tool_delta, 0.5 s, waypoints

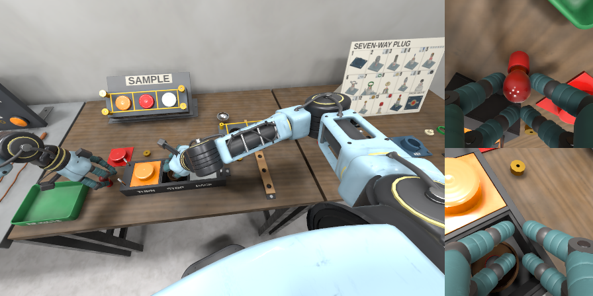R -158 470 291, -55 73 41, 42 -18 89, 7, tips 18 -12 131, 19 11 131, -19 11 131, -19 -11 131. L -373 487 252, 28 94 19, -68 6 74, 20, tips 19 17 129, 19 -19 131, -19 -6 131, -19 9 130. Base. Camera 532, 0 80 60, 100 0 0

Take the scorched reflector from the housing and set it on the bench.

R491498509500500500501t500500500i500500500m500501500r500500500 L500499491500500500510t500507501i500496500m500482500r500514500 B500500500
